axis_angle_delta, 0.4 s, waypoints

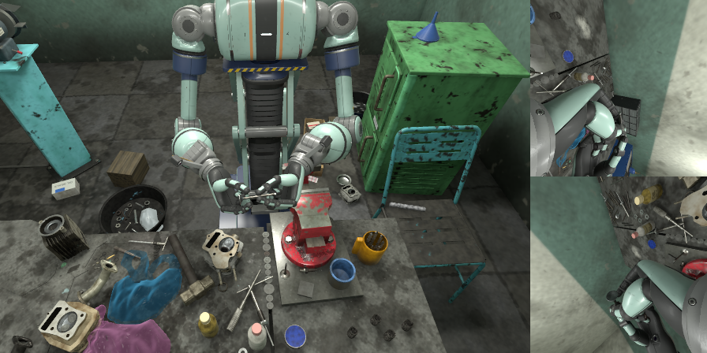R 634 -72 347, 51 67 54, 65 11 -75, 9, tips 15 30 125, 15 63 126, 6 43 75, -10 40 66. L 636 -37 352, 40 -86 33, -77 -12 62, 0, tips 15 -37 124, 16 -52 125, 7 -45 64, -10 -42 58. Camera 1064 -51 915, -65 3 -76, 5 100 0

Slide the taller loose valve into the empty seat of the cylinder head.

right position: 0.3 0.1 0.2; rotation: -0.30 0.05 -0.95 0.4; gripper: 0.0; thumb: 0.0 0.8 0.0; index: 0.1 -0.9 0.0; middle: 0.0 0.0 -0.1; ring: 0.0 0.0 -0.1
left position: 0.0 -0.1 0.0; thumb: 0.2 -0.7 -0.2; index: 0.1 0.7 -0.2; middle: 0.0 0.0 0.0; ring: 0.0 0.1 0.1
